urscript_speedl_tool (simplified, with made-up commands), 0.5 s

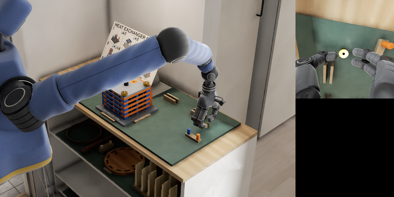R 274 1212 1762, 0 100 0, -67 0 -74, 38, tips 0 -31 159, 15 30 160, -15 30 160. Camera 1247, 0 52 85, 100 0 0

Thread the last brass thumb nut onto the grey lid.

speedl(in_tool([0.000, -0.006, 0.036, 0.00, 0.00, 0.00]), a=5)
rq_move(191)
set_thumb([0.000, 0.000, 0.000])
set_index([0.000, 0.000, 0.000])
set_middle([0.000, 0.000, 0.000])
